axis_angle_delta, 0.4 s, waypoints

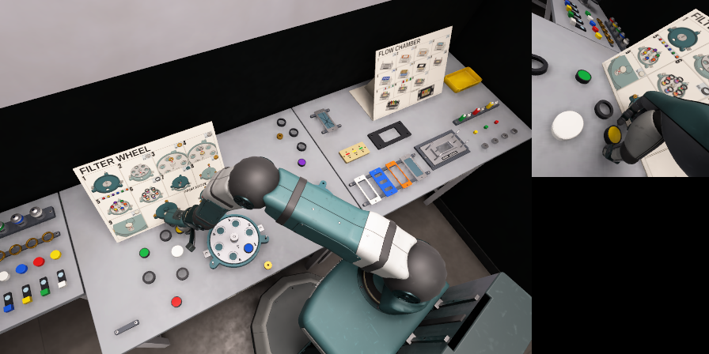R 587 248 870, 0 0 -100, 92 40 0, 26, tips 15 18 124, 15 75 125, 7 43 74. Base. Camera 178 338 1943, 31 -37 -88, -66 -75 9

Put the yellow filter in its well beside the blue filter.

position: 0.0 0.0 -0.5; rotation: 0.79 -0.47 0.40 0.2; gripper: 1.7; thumb: 0.0 0.5 0.0; index: 0.0 -0.8 0.0; middle: 0.0 0.0 0.0
base: 0.0 0.0 0.0
